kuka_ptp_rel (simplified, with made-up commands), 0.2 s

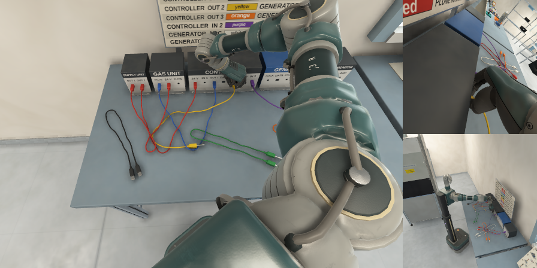R joints 87 56 -122 73 -106 90 -26, 477 -504 858, 3 -10 -99, -65 -76 6, 7, tips 13 35 124, 24 58 125, 5 57 125, -10 43 56, -22 41 51. Torso joints 737. Base. Head -37 60. Camera 103 -44 1441, 39 -30 -87, -61 -79 0

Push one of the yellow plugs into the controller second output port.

PTP_REL {A1 0.01, A2 -0.06, A3 0.03, A4 -0.21, A5 0.05, A6 0.00, A7 -0.18}
GRIP(0.0)
